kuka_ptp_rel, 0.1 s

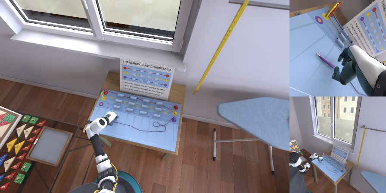R joints 18 -1 80 -33 -73 36, 506 -315 27, -14 -18 -97, 80 -60 0, 9, tips 17 30 107, 18 64 108, 6 44 74, -10 40 66, -22 39 59. Torso joints 359. Base. Camera 46 -361 1118, 44 -21 -88, -44 -90 -1

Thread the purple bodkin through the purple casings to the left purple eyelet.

PTP_REL {A1 -0.05, A2 -0.03, A3 0.10, A4 -0.02, A5 -0.05, A6 -0.03}
GRIP(9.0)
